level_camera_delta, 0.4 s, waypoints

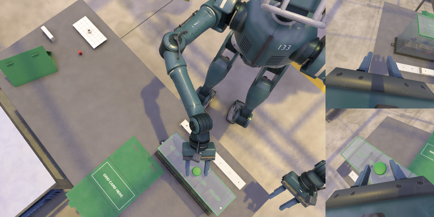R 122 954 55, 0 71 -70, -100 -1 -1, 56. L 420 993 -48, -54 70 -47, -66 -1 75, 42. Base. Camera 1160, 0 95 30, 100 0 0

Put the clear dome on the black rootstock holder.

R500479519500500500500 L500500500 B500500500
